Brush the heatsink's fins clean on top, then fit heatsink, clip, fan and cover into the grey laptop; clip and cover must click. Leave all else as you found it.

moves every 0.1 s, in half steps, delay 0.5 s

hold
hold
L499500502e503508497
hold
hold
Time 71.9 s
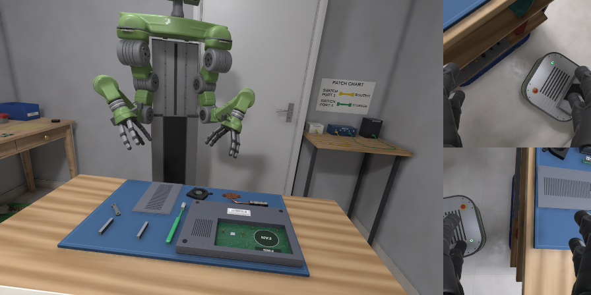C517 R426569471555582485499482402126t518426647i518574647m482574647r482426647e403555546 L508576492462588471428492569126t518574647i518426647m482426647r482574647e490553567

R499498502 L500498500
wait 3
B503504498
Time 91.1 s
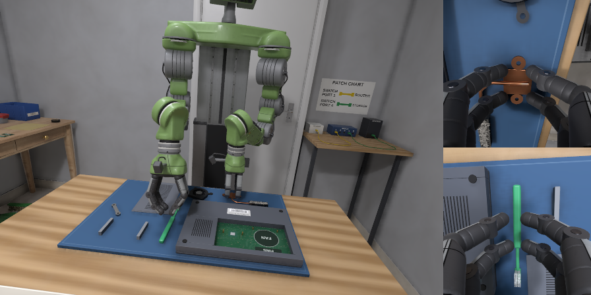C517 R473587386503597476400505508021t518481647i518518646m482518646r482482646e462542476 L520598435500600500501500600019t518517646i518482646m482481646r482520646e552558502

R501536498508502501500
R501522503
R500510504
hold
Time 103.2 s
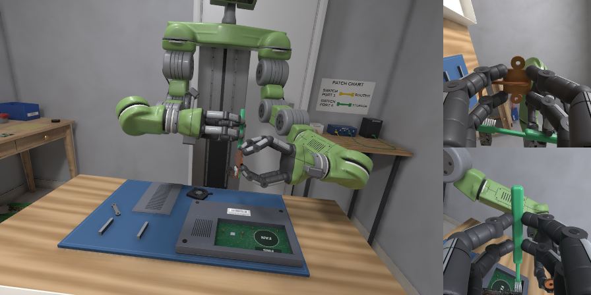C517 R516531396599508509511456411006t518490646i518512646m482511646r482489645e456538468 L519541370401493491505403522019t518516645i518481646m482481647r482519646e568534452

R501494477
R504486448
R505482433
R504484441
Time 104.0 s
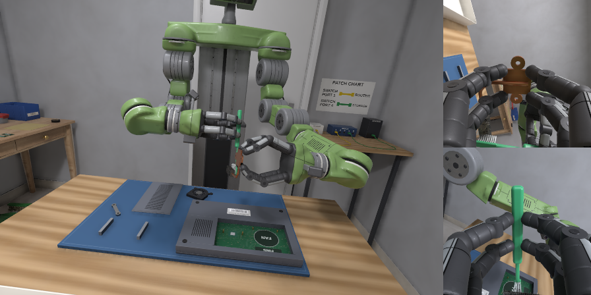C517 R515532398599508509512456411006t518490646i518512646m482511646r482489645e456540470 L519541370401493491505403522019t518516645i518481646m482481647r482519646e568533451

R493514571
R494514564
R495510545
R498502510
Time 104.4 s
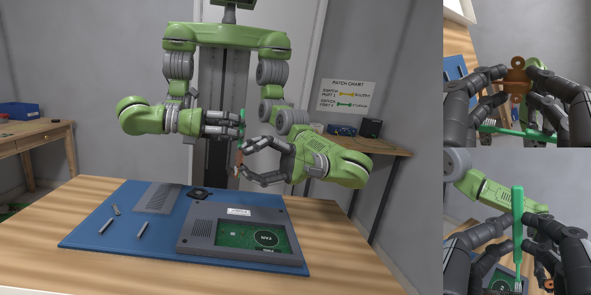C517 R516531397599508509511456411006t518490646i518512646m482511646r482489645e456539468 L519541370401493491505403522019t518516645i518481646m482481647r482519646e568534452

R501494477
R504486448
R505482433
R504484441
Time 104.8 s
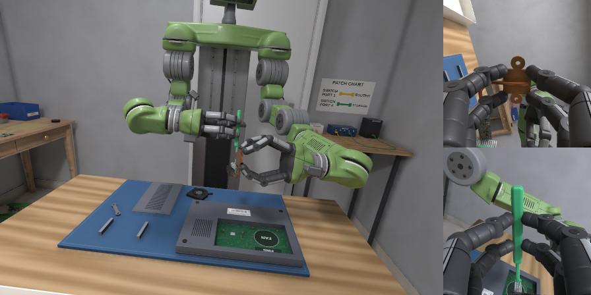C517 R514534409599508508511455411006t518490646i518512646m482511646r482489645e456542480 L519541371401493491505403522019t518516645i518481646m482481647r482519646e568533451

R503488460
R500496496
R498502527
R494512558
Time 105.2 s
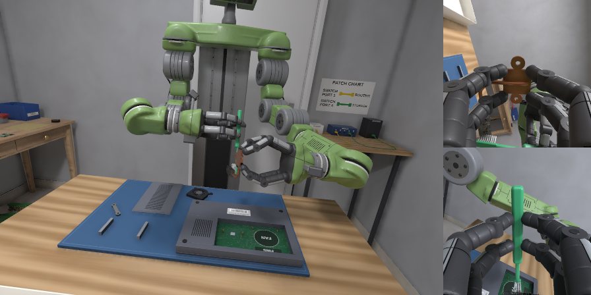C517 R515532399599508509512455411006t518490646i518512646m482511646r482489645e456540470 L519541370401493491505403522019t518516645i518481646m482481647r482519646e568533451

R491514570
R492514563
R495510545
R498502510
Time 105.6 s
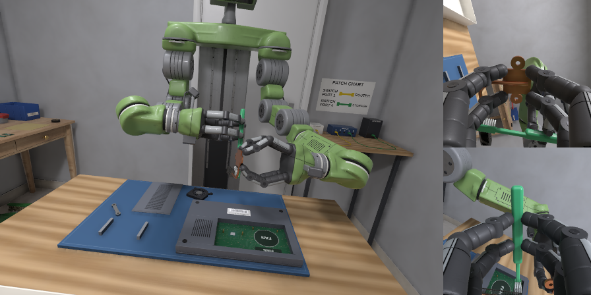C517 R516531398599508509511455411006t518490646i518512646m482511646r482489645e456539468 L519541370401493491505403522019t518516645i518481646m482481647r482519646e568534452

R503494477
R504486448
R505482435
R505484446
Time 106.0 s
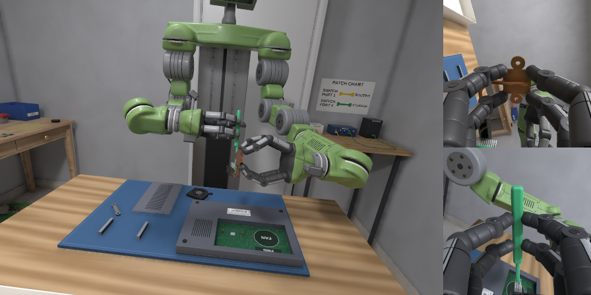C517 R514534408599508508511455411006t518490646i518512646m482511646r482489645e456543479 L519541371401493491505403522019t518516645i518481646m482481647r482519646e568534451

R505488465
R512492492
R521488513
R519474540
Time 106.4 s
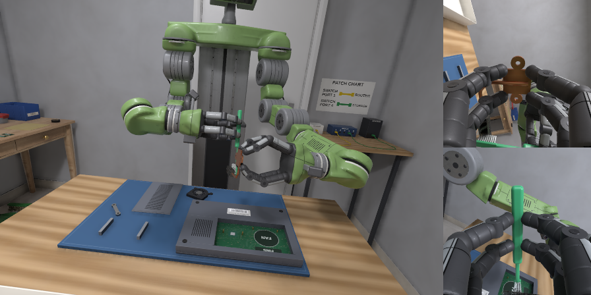C517 R515532400599508509512456411006t518490646i518512646m482511646r482489645e456540470 L519541370401493491505403522019t518516645i518481646m482481647r482519646e568533451

R511460558
R505462558
R502472544
R499484523
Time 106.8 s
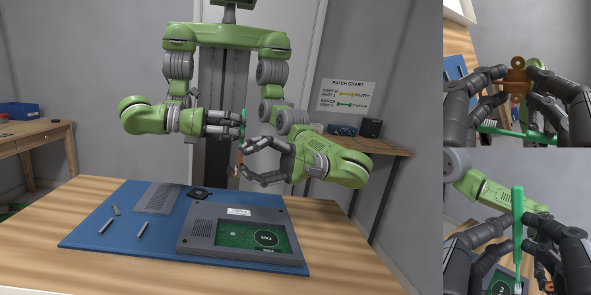C517 R518530396599508509512456411006t518490646i518512646m482511646r482489645e457539467 L519541370401493491505403522019t518516645i518481646m482481647r482519646e568533451

hold
hold
hold
R501500498504500506500
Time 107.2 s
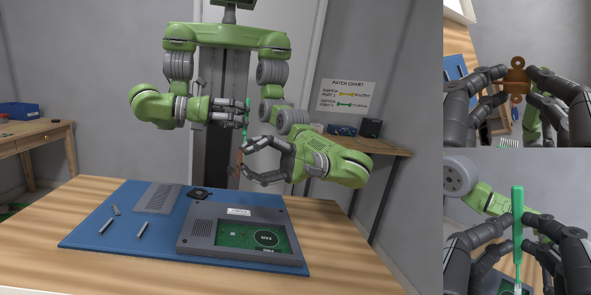C517 R520523406599509508511455411006t518490646i518512646m482511646r482489645e458539475 L519541371401493491505403522019t518516645i518481646m482481647r482519646e568533451

R502500494511504515500
R500498483519510527500
R499500471526514536500 L499500504499500497500
R492500460533520541500 L494504509494502493500
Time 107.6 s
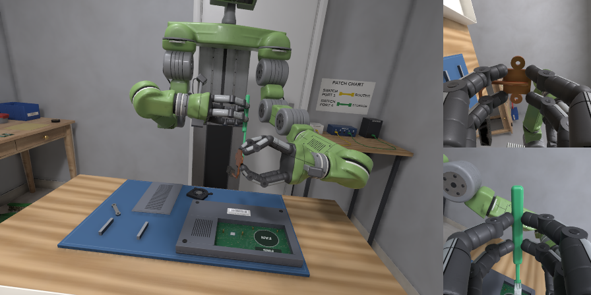C517 R519523406599509508511456411006t518490646i518512646m482511646r482489645e458539476 L519541370401493491504403522019t518516645i518481646m482481647r482519646e568533451

R487502456535528542500 L486510518488506487500
R481506456536534540500 L475520531477510476500
R476510458534536538500 L467528540468516466500
R471514458535540536500 L467536545463520459500
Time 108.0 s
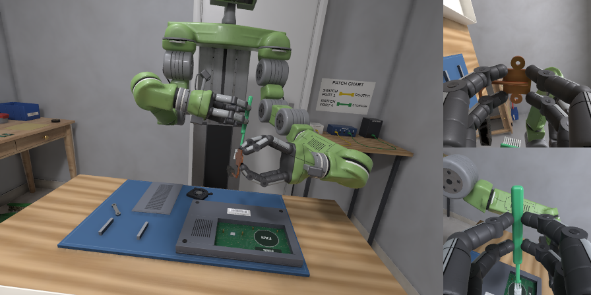C517 R519524402596528504512472405006t518490646i518512646m482511646r482489645e458535472 L519541371401495491503403523019t518516645i518481646m482481647r482519646e568533451

R468518461534542533500 L472538543460522456500
R467526465533544531500 L481542537460522454500
R465532469532546528500 L487542533462524455500
R461538474533548526500 L494540530464524455500
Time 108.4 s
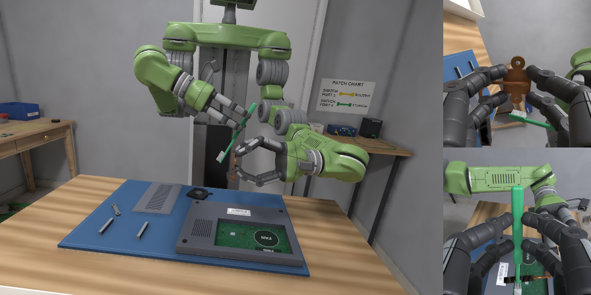C517 R515526391584554494493499400006t518490646i518512646m482511646r482489645e459526466 L514547377401513499488409540019t518516645i518481646m482481647r482519646e565534454

R459542479533548526500 L500538526464526455500
R457548485531548525500 L508538523467528454500
R455550488531548525500 L514536519467530452500
R453554494529550525500 L522534515470530451500
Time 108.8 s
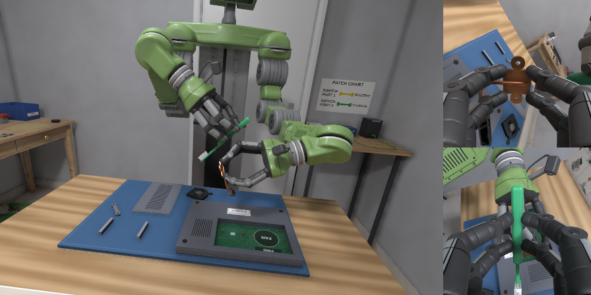C517 R508533383567573485461518410006t518490646i518512646m482511646r482489645e461520463 L510557384411545507470431566019t518516645i518481647m482481647r482519646e561535457

R451558500528550526500 L528530511472530452500
R449560503526550526500 L533526509474532451500
R448560507526550528500 L537522509477534450500
R446562511526550528500 L543514506480534449500
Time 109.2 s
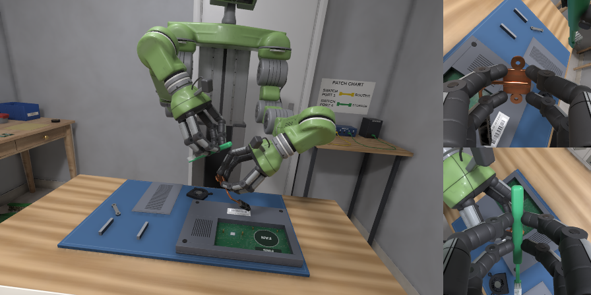C517 R499542380550585484433526430006t518490646i518512646m482511646r482489645e462517462 L512565388429570508467456584019t518516645i518481647m482481647r482519646e557536459

R446562515523550529500 L545510505484532448500e476490506
R450570517519546529500 L546504503486532449500
R455578516516540526500 L542502502488530454500
R466586514511530520500 L527516502492518471500
